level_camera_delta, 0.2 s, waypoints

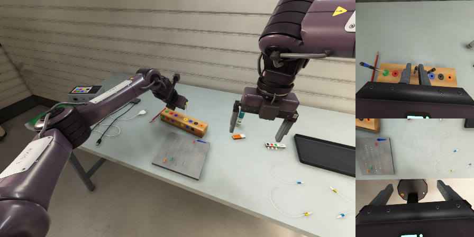R 213 299 317, 0 100 0, 95 0 -30, 110. L 18 441 653, 37 75 55, 83 0 -55, 17. Camera 1354, 0 62 78, 100 0 0

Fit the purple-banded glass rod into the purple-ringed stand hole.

R500500500500500500500 L500500500500500500489
